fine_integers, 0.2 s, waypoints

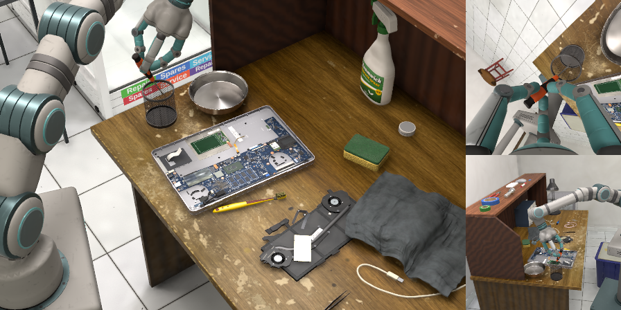R 375 520 187, -50 -1 -86, 50 -82 -28, 19, tips 0 -18 178, 16 10 178, -18 11 178. Camera 194 -957 1361, 18 68 -71, 96 -28 -3
37485,52008,18736,-27617,-8761,7532,1919,0,-1850,17772,1608,973,17758,-1805,1055,17815

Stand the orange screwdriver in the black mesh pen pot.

37622,51860,15311,-27448,-8803,7570,382,-100,-550,17172,508,373,17158,-305,-345,16815
